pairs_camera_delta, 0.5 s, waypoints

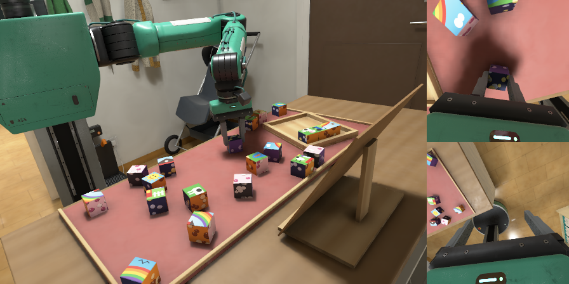R -492 -53 385, 11 91 41, -88 28 -38, 110. L 60 -8 841, 12 91 41, -97 19 -14, 39. Base. Camera 385, -11 -91 -41

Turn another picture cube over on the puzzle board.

R: position x=+0 y=+0 z=+0 rotation rx=+0.0 ry=+0.0 rz=-0.1 | L: position x=-5 y=-48 z=-22 rotation rx=-2.9 ry=+0.6 rz=-0.5 grip=-4 | base forward=+0 left=+0 turn_left=+0.0
